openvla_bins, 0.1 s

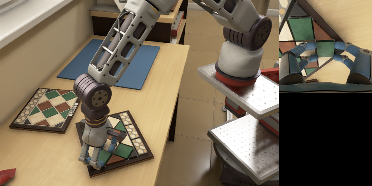R -118 200 836, 0 81 59, -41 54 -73, 40, tips 19 -28 130, 18 28 130, -18 28 130, -18 -27 130. Base. Camera 670, 0 -81 -59

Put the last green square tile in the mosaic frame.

128 128 128 128 128 128 50 128 127 128 128 130 129 128 130 128 128 125 129 128 128 128
